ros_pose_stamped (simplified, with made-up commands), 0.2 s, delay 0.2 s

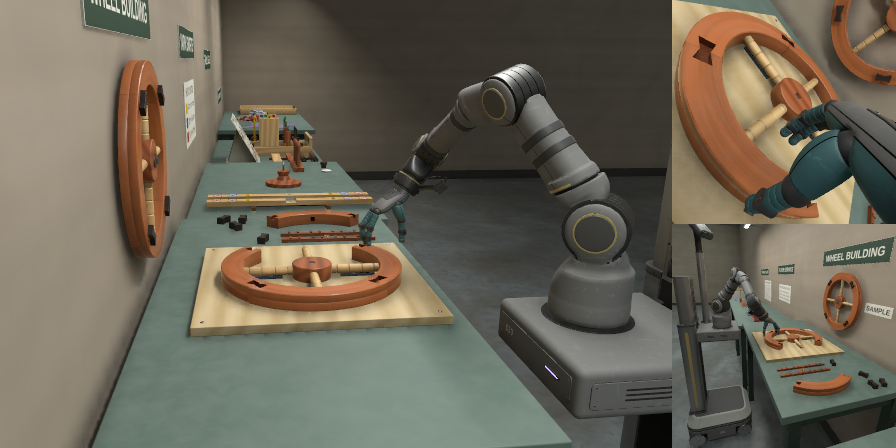R 336 -357 87, 0 0 -100, 98 18 0, 67, tips 13 -1 105, 17 79 106, 3 80 106. Base. Camera 632 911 463, -14 -96 -26, -99 14 1
pose: {position: {x: 0.3356, y: -0.3571, z: 0.0870}, orientation: {x: 0.640, y: 0.769, z: 0.002, w: 0.000}}
gripper: {position: 0.0673}
thumb: {thumb_x: 0.0126, thumb_y: -0.0006, thumb_z: 0.1047}
index: {index_x: 0.0172, index_y: 0.0790, index_z: 0.1057}
middle: {middle_x: 0.0030, middle_y: 0.0796, middle_z: 0.1057}
base: {forward: 0.0000, left: 0.0000, turn_left: 0.000}

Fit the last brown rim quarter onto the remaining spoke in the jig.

pose: {position: {x: 0.3367, y: -0.3560, z: 0.0907}, orientation: {x: 0.639, y: 0.769, z: 0.002, w: 0.000}}
gripper: {position: 0.0675}
thumb: {thumb_x: 0.0127, thumb_y: -0.0009, thumb_z: 0.1047}
index: {index_x: 0.0172, index_y: 0.0787, index_z: 0.1057}
middle: {middle_x: 0.0030, middle_y: 0.0796, middle_z: 0.1058}
base: {forward: 0.0000, left: -0.0001, turn_left: 0.000}
